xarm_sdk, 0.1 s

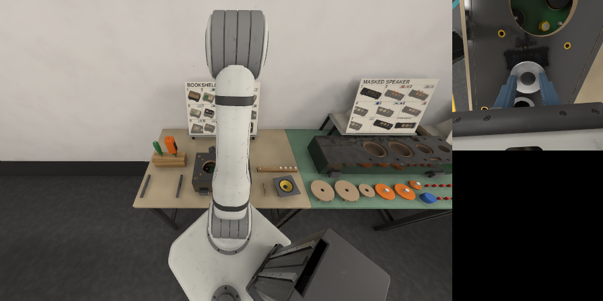R 273 -227 145, 1 -1 -100, 87 -50 1, 34. Base. Head -45 51. Camera -22 96 806, 45 -44 -78, -70 -71 0
arm.set_servo_cartesian([272.7, -226.8, 145.1, 179.5, 0.2, 60.1])
arm.set_gripper_position(263)
base.move(0.0, 0.0, 0.0)
head.move(-44.7, 51.1)

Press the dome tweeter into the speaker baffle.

arm.set_servo_cartesian([272.7, -226.7, 143.5, 179.5, 0.2, 60.1])
